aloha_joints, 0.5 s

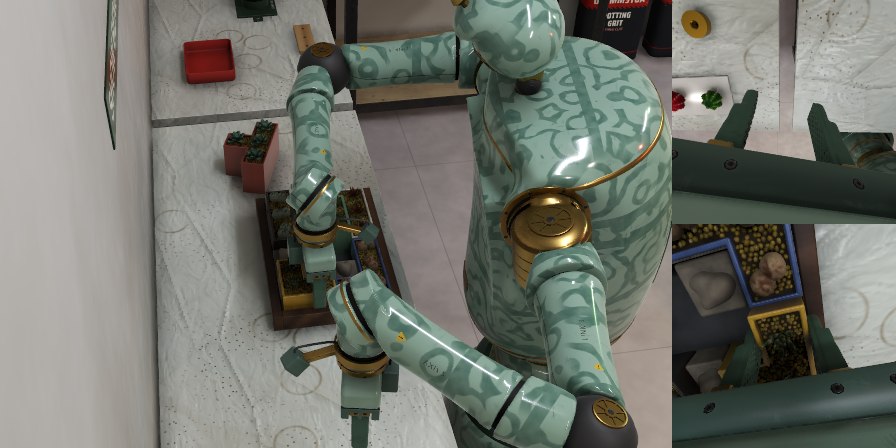R joints 98 3 -97 97 -124 100 54, 411 57 49, 0 0 -100, -17 99 0, 44. L joints 91 94 -66 128 143 -125 -104, 346 418 172, 0 0 -100, -5 -100 0, 51. Torso joints 256. Base. Camera 374 1191 1191, 0 -75 -66, -100 -1 0
[1.591, 1.641, -1.155, 2.233, 2.493, -2.182, -1.819, 0.46, 1.718, 0.054, -1.699, 1.689, -2.169, 1.742, 0.938, 0.40, 0.256, 0.000, 0.000, 0.000]

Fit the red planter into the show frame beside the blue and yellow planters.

[1.591, 1.641, -1.155, 2.233, 2.493, -2.182, -1.820, 0.46, 1.724, 0.053, -1.695, 1.686, -2.163, 1.747, 0.933, 0.53, 0.256, 0.000, 0.000, 0.000]
